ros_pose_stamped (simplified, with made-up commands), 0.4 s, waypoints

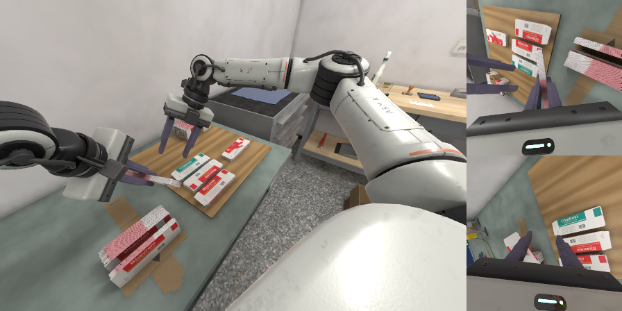R 570 -130 1005, 11 50 -86, -19 -84 -51, 64. L 503 -36 997, 35 -39 -85, -57 64 -52, 14. Base. Camera 139 -50 1314, 62 -46 -64, -59 -81 0
right_pose: {position: {x: 0.5698, y: -0.1304, z: 1.0048}, orientation: {x: -0.959, y: 0.107, z: -0.030, w: 0.262}}
right_gripper: {position: 0.0644}
left_pose: {position: {x: 0.5034, y: -0.0357, z: 0.9966}, orientation: {x: -0.341, y: 0.900, z: -0.253, w: 0.097}}
left_gripper: {position: 0.0138}
base: {forward: 0.0000, left: 0.0000, turn_left: 0.000}

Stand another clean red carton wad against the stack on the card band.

right_pose: {position: {x: 0.5441, y: -0.1598, z: 0.9875}, orientation: {x: -0.937, y: 0.310, z: -0.052, w: 0.151}}
left_pose: {position: {x: 0.4643, y: 0.0125, z: 0.9922}, orientation: {x: -0.530, y: 0.830, z: -0.145, w: 0.091}}
left_gripper: {position: 0.0110}
base: {forward: -0.0001, left: 0.0000, turn_left: 0.000}
